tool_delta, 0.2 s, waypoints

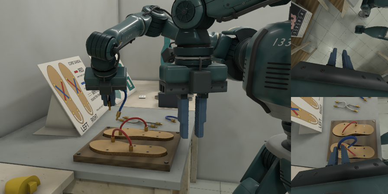R -108 198 843, -1 80 60, 100 -1 3, 11. L 84 174 507, 1 100 -1, 98 -1 20, 18. Base. Camera 375, 0 21 98, 100 0 0

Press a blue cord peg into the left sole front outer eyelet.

R462497512501512499490 L500500500 B500500500
